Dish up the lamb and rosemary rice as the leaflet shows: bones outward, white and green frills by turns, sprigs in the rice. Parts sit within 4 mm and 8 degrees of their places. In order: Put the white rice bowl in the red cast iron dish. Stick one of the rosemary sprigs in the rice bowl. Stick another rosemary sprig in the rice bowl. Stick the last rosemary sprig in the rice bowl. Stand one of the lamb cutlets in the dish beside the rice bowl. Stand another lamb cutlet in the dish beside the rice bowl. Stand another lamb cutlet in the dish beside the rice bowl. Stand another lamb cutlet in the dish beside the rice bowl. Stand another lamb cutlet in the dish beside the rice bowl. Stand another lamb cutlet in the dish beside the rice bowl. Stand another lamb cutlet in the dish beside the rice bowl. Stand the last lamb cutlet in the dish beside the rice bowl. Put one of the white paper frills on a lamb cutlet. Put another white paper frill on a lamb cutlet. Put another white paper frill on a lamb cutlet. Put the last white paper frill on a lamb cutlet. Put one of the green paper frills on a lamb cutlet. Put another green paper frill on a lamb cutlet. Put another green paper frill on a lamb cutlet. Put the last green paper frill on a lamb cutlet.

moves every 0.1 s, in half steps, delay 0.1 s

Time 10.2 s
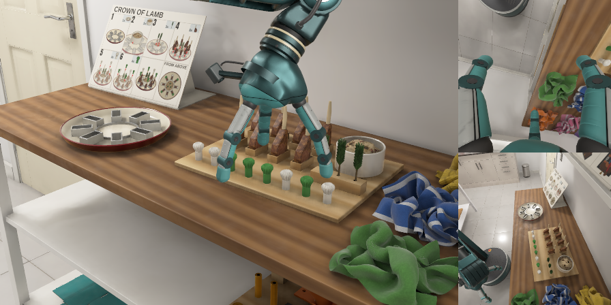C523 R515580438500600499583500556148t500416653i573542653m427542653e467503443

hold
R504500502502494499500t500506500i495497500m505497500
R509500506506484498500t500511500i491495500m509495500
R518502512512468496500t500508503i489494504m511494504
R526504516518452495500t500499500i500500499m500500499
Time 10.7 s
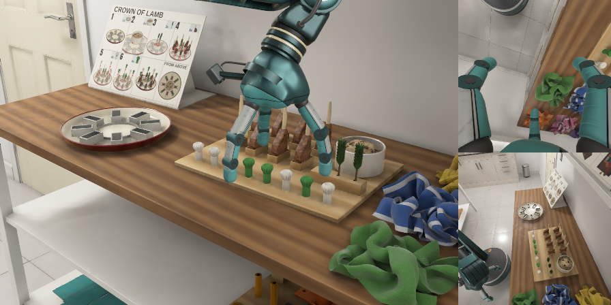C523 R516580439500600502578498562136t500424653i566538653m434538653e467503444

R522504514517456496500t500500499i499499499m501499499
R512500506t500500498i501501498m499501498
R504500502t500503499i499499499m501499499
Rt500509501i489494502m511494502
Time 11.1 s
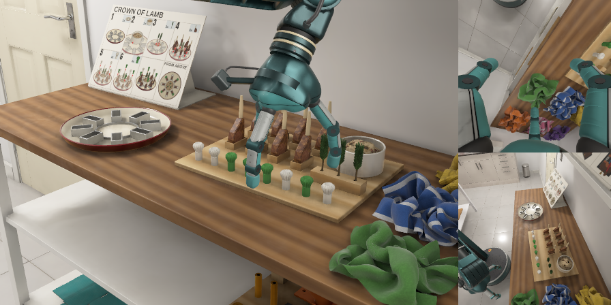C523 R520581441501599511561491578133t500424653i564537653m436537653e467503444

Rt500521502i472484501m528484501
Rt500504501i495497501m505497501
Rt500493499i509505498m491505498
R501500502502498499500i517510498m483510498
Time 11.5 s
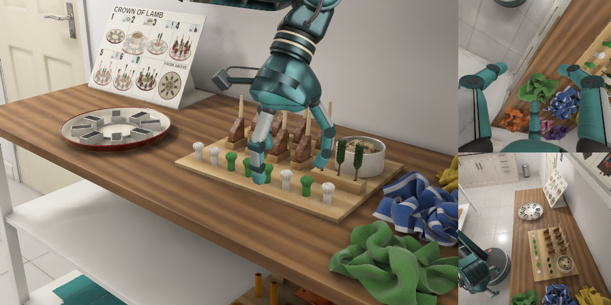C523 R520581441501599511562491578102t500436654i549528655m451528655e467504444

R503502505503494498500
R511504512507486495500
R518508522511474495500
R524510530514464492500
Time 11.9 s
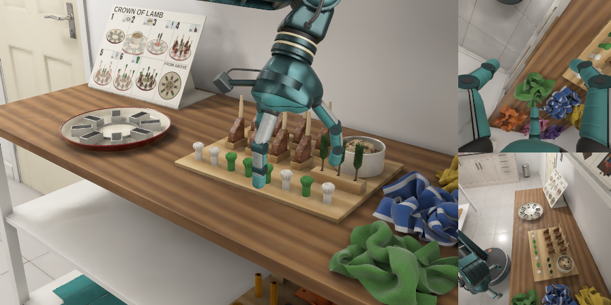C523 R521581443502599515556487582129t500427653i563536653m437536653e467503444

R525514536515454490500e497534510
R530512540515444487500e494540512
R530512543514434485500e491550511
R530510543513428484500
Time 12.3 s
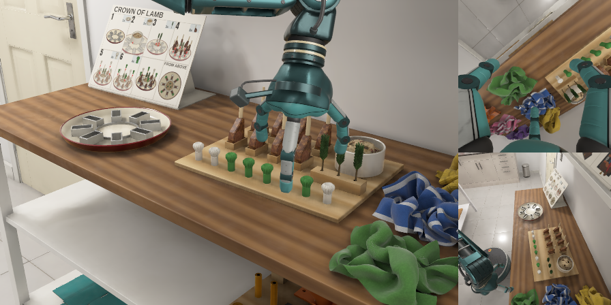C523 R526584451502597526523475594130t500427653i563537653m437537653e465510445

R528508539509422481500
R525508532502420479500
R523508525495418479500
R521504519488418476500
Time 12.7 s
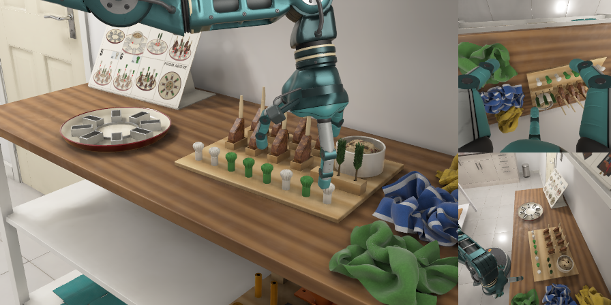C523 R532585458498596530467471590130t500427653i563537653m437537653e462520448

R521500512484420474500
R519498506480426475500
R520492501476434476500
R519488496474440477500
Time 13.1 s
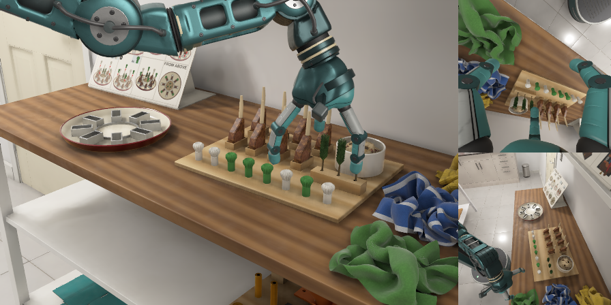C523 R536585460500599517421490561130t500427653i563537653m437537653e458531450

R518488495474450477500
R515486494476460480500
R512488496480468482500
R508488497485478489500
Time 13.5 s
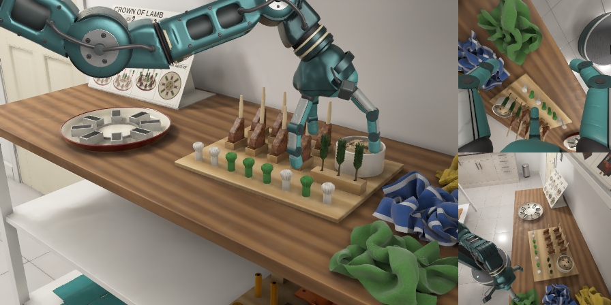C523 R540582459512599501406511531130t500427653i563537653m437537653e453539451

R506492498490486492500
hold
hold
hold
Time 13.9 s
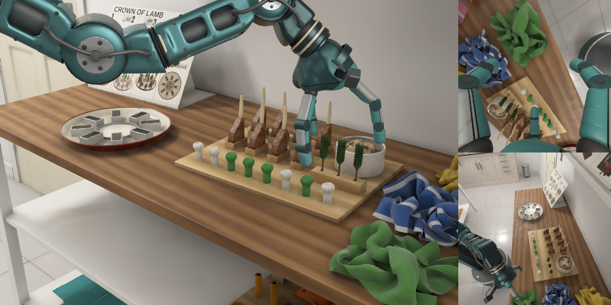C523 R541581458517598496404518522130t500427653i563537653m437537653e451542451

B500500499
B501500497
B502500495
B503500496
B511500498
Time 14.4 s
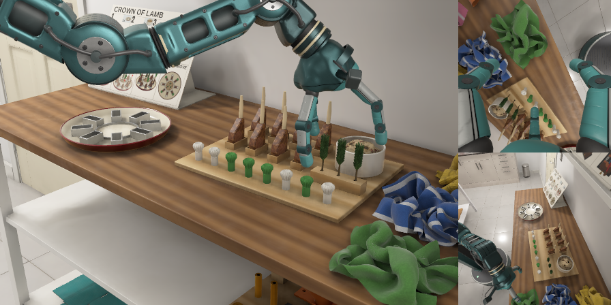C523 R542581457517598496404517523130t500427653i563537653m437537653e452542451

B526500499
B541500499
B550500500
B550500500
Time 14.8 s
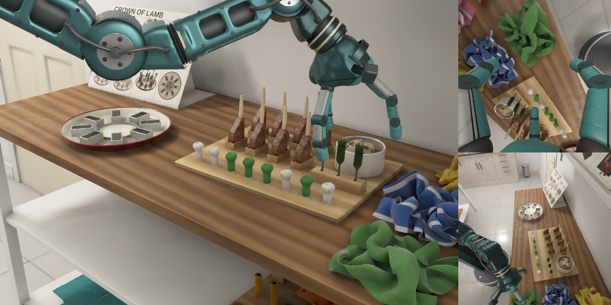C523 R551580462518598496404518523130t500427653i563537653m437537653e459542456

B540500500
B524500500
R486490491 B510500504
B505500518
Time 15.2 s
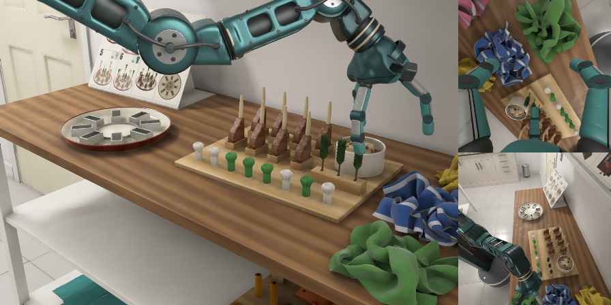C523 R566582472516599495404517523130t500427653i563537653m437537653e473541465

B508500537
R500500507 B514501554
B518501562
B519501563
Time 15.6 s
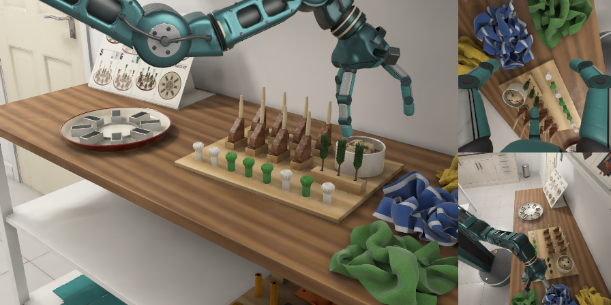C523 R562580492518598498402518512130t500427653i563537653m437537653e473542474

R502502504 B516501555
B511501541
B506500522
R496496491 B508500506
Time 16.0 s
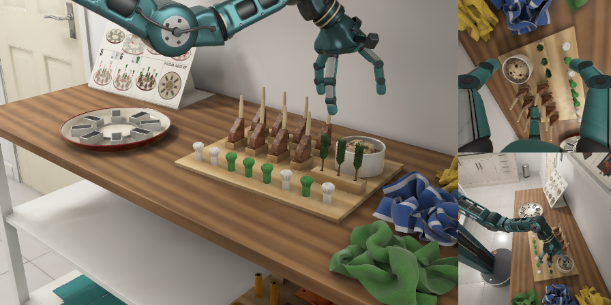C523 R558581522517598500402517498130t500427653i563537653m437537653e472542492

R503500492 B520500499
B536500498
B547500499
B549500499
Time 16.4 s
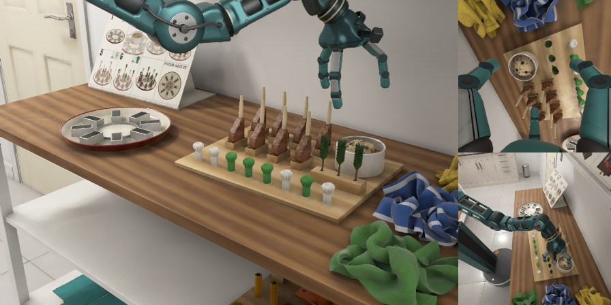C523 R564580527518598501402518498130t500427653i563537653m437537653e477542498

B543500500
B529500500
hold
hold
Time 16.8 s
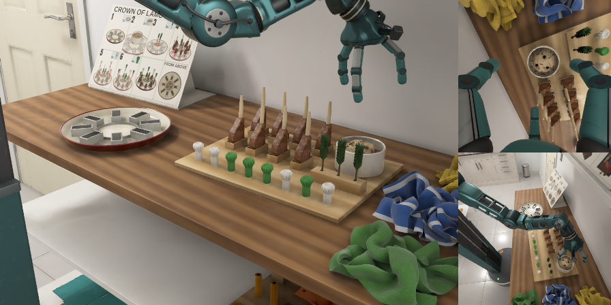C523 R576582541517599500401517498130t500427653i563537653m437537653e488542511

hold
hold
hold
hold
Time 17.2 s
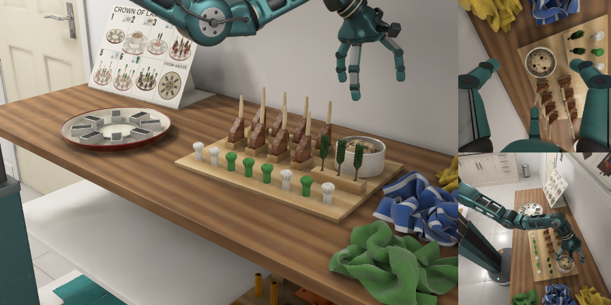C523 R574580539518598500402518498130t500427653i563537653m437537653e489542511

hold
hold
hold
hold
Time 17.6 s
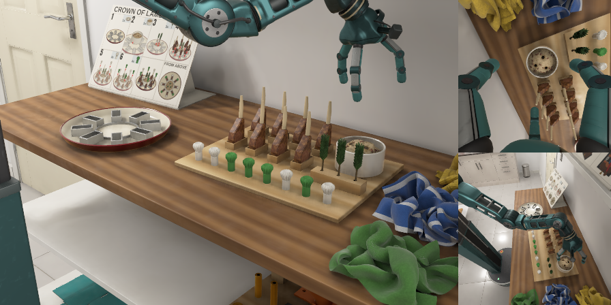C523 R574581539517598500402517498130t500427653i563537653m437537653e489542511

R501520502
R501542502
R499554498
R499546496
